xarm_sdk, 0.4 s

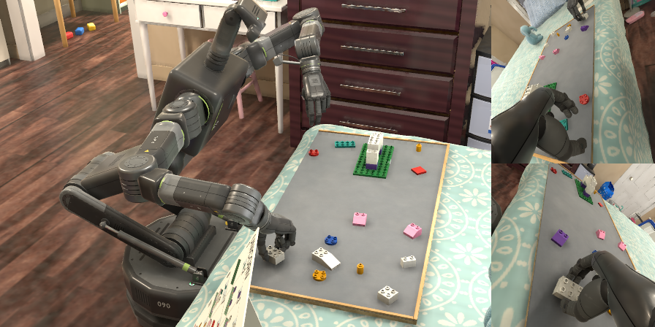R 491 -528 35, 0 0 -100, 45 89 0, 30, tips 15 22 124, 24 67 126, 7 67 125, -10 40 66, -22 39 60. L 422 96 95, 0 0 -100, -50 87 0, 43, tips 15 -17 124, 23 -75 125, 7 -76 125, -10 -40 66, -21 -39 60. Base. Camera 906 -1732 1000, -32 81 -49, 94 34 -5
right.set_servo_cartesian([491.4, -528.0, 34.8, 180.0, -0.3, 153.0])
right.set_gripper_position(264)
right.move_thumb(15.3, 22.3, 124.4)
right.move_index(24.0, 66.7, 125.7)
right.move_middle(6.5, 67.4, 125.5)
right.move_ring(-10.3, 40.0, 66.2)
right.move_little(-21.7, 38.9, 59.6)
left.set_servo_cartesian([422.3, 95.6, 94.5, 179.8, 0.0, -150.2])
left.set_gripper_position(384)
left.move_thumb(15.0, -17.4, 124.2)
left.move_index(23.2, -75.3, 125.1)
left.move_middle(6.6, -76.3, 124.7)
left.move_ring(-10.1, -39.8, 66.1)
left.move_little(-21.3, -39.2, 59.8)
base.move(0.0, 0.0, 0.0)

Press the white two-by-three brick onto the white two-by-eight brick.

right.set_servo_cartesian([508.5, -463.0, 93.9, 179.9, -0.3, 147.8])
right.set_gripper_position(90)
right.move_thumb(20.0, 66.4, 105.3)
right.move_index(21.1, 44.1, 116.7)
right.move_middle(5.5, 47.0, 115.9)
right.move_ring(-10.2, 39.9, 61.2)
right.move_little(-20.2, 39.5, 54.8)
left.set_servo_cartesian([422.1, 95.8, 94.7, 179.9, -0.1, -150.2])
left.set_gripper_position(383)
left.move_thumb(15.1, -16.9, 124.2)
left.move_index(23.2, -75.6, 125.1)
left.move_middle(6.6, -76.1, 124.6)
left.move_little(-21.0, -39.3, 59.8)
base.move(-0.1, 0.1, 0.0)
